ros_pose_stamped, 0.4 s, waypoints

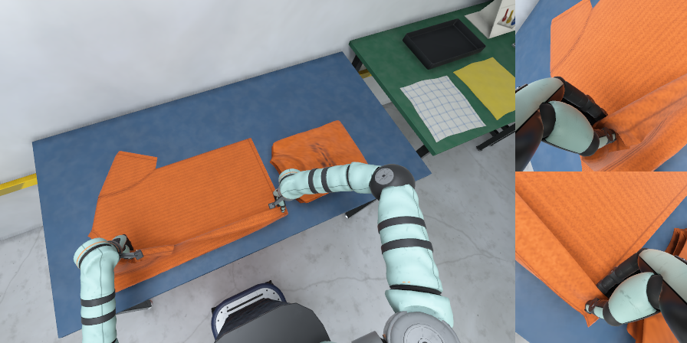R 427 -238 867, -56 0 -83, 83 -1 -56, 0, tips 13 35 104, 15 47 105, 3 46 104. L 462 269 944, -35 0 -94, -94 0 35, 0, tips 12 -35 103, 16 -46 105, 3 -45 103. Base. Camera 234 8 1821, 35 -21 -91, -40 -91 6
right_pose: {position: {x: 0.4274, y: -0.2381, z: 0.8672}, orientation: {x: -0.680, y: -0.673, z: 0.209, w: 0.205}}
right_gripper: {position: 0.0000}
right_thumb: {thumb_x: 0.0127, thumb_y: 0.0346, thumb_z: 0.1036}
right_index: {index_x: 0.0152, index_y: 0.0473, index_z: 0.1048}
right_middle: {middle_x: 0.0032, middle_y: 0.0462, middle_z: 0.1043}
left_pose: {position: {x: 0.4623, y: 0.2692, z: 0.9438}, orientation: {x: 0.695, y: -0.696, z: -0.126, w: 0.128}}
left_gripper: {position: 0.0000}
left_thumb: {thumb_x: 0.0116, thumb_y: -0.0347, thumb_z: 0.1031}
left_index: {index_x: 0.0162, index_y: -0.0465, index_z: 0.1046}
left_middle: {middle_x: 0.0030, middle_y: -0.0449, middle_z: 0.1033}
base: {forward: 0.0000, left: 0.0000, turn_left: 0.000}

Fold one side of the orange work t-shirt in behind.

right_pose: {position: {x: 0.4372, y: -0.2377, z: 0.8561}, orientation: {x: -0.669, y: -0.663, z: 0.240, w: 0.235}}
right_gripper: {position: 0.0005}
right_thumb: {thumb_x: 0.0168, thumb_y: 0.0610, thumb_z: 0.0895}
right_index: {index_x: 0.0167, index_y: 0.0294, index_z: 0.0967}
right_middle: {middle_x: 0.0039, middle_y: 0.0380, middle_z: 0.1004}
left_pose: {position: {x: 0.5009, y: 0.2698, z: 0.9100}, orientation: {x: 0.693, y: -0.693, z: -0.141, w: 0.140}}
left_thumb: {thumb_x: 0.0165, thumb_y: -0.0589, thumb_z: 0.0900}
left_index: {index_x: 0.0168, index_y: -0.0290, index_z: 0.0965}
left_middle: {middle_x: 0.0037, middle_y: -0.0385, middle_z: 0.1002}
base: {forward: 0.0001, left: 0.0000, turn_left: 0.000}
